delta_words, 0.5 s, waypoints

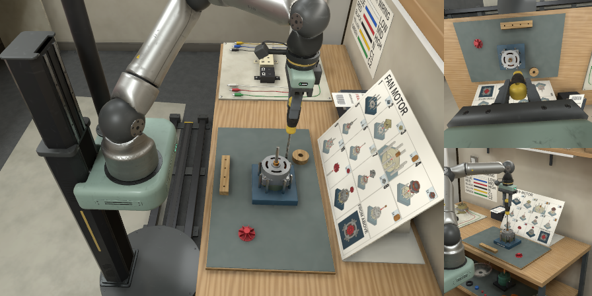R 159 537 689, -3 100 0, 3 0 100, 31. Base. Camera 802, -1 69 72, 100 2 0

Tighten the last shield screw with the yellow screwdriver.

R right 2 up 1 near 3 tipaway 1 ccw 63 close 9 B500501500
